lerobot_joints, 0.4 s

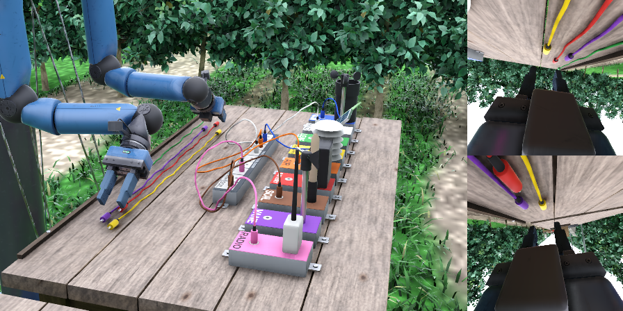R joints -9 -5 97 -55 -100 -86, 397 -345 64, -1 -82 -57, 100 -1 0, 36. L joints -10 -4 96 -55 -99 -87, 407 341 63, 1 82 -57, -100 2 0, 36. Torso joints 736. Base. Camera 971 -1377 582, -27 90 -34, 96 29 1
{"right_j1.pos": -9.5, "right_j2.pos": -4.9, "right_j3.pos": 97.3, "right_j4.pos": -54.9, "right_j5.pos": -99.9, "right_j6.pos": -86.2, "right_grip.pos": 39, "left_j1.pos": -10.2, "left_j2.pos": -4.2, "left_j3.pos": 96.3, "left_j4.pos": -55.2, "left_j5.pos": -98.8, "left_j6.pos": -86.7, "left_grip.pos": 38, "t1.pos": 736.2, "forward.pos": 0.0, "left.pos": 0.0, "turn_left.pos": 0.0}

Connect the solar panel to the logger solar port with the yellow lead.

{"right_j1.pos": -9.4, "right_j2.pos": -4.3, "right_j3.pos": 91.8, "right_j4.pos": -54.0, "right_j5.pos": -96.3, "right_j6.pos": -82.2, "right_grip.pos": 21, "left_j1.pos": -10.3, "left_j2.pos": -3.3, "left_j3.pos": 90.3, "left_j4.pos": -54.7, "left_j5.pos": -95.7, "left_j6.pos": -82.5, "left_grip.pos": 21, "t1.pos": 736.2, "forward.pos": -0.1, "left.pos": -0.1, "turn_left.pos": 0.0}
